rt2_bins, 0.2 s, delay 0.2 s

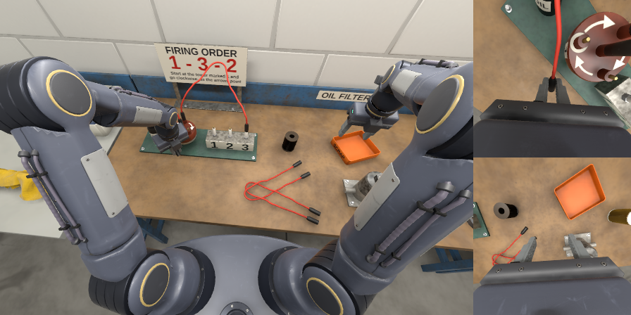R 460 -377 209, 15 -2 -99, -17 -99 0, 66. L 493 236 71, 14 9 -99, 60 -80 1, 14. Base. Head 0 56. Camera 44 0 700, 55 0 -83, 0 -100 0

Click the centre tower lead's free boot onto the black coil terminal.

0 128 128 128 128 128 128 103 124 134 143 135 112 94 255 128 128 128 128 128
